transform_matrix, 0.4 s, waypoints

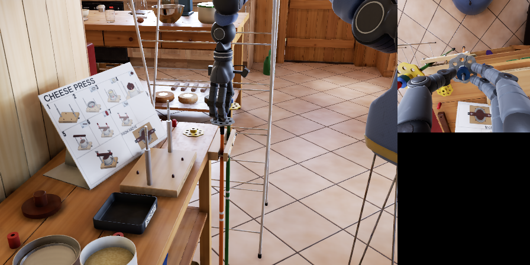R 374 -574 136, 0 0 -100, 79 62 0, 30, tips 0 -27 176, 15 25 178, -15 25 179. Base. Camera 1031 536 630, -42 -82 -40, -89 46 -1
matrix: -0.615 0.788 -0.003 0.374 0.788 0.615 -0.001 -0.574 0.001 -0.003 -1.000 0.136; gripper: 0.030; thumb: 0.000 -0.027 0.176; index: 0.015 0.025 0.178; middle: -0.015 0.025 0.179
base: 0.000 0.000 0.000

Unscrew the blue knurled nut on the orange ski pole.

matrix: 0.132 0.991 -0.009 0.375 0.991 -0.132 -0.004 -0.574 -0.005 -0.009 -1.000 0.136; gripper: 0.021; thumb: 0.000 -0.023 0.176; index: 0.015 0.020 0.178; middle: -0.015 0.019 0.178
